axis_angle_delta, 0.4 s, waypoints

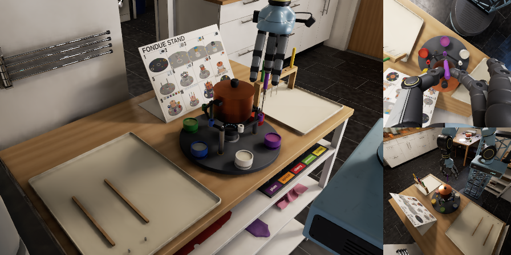R 513 -205 313, -1 5 -100, -39 92 5, 7, tips 0 -16 175, 30 99 175, 0 14 177, -30 95 176. Camera 71 637 727, 55 -61 -57, -74 -67 0

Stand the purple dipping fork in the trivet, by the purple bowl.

position: -0.1 -0.1 -5.3; gripper: 0.0; thumb: 0.0 1.9 -0.9; index: 0.0 0.1 0.0; middle: 0.0 -3.1 -1.6; ring: 0.0 0.0 0.0
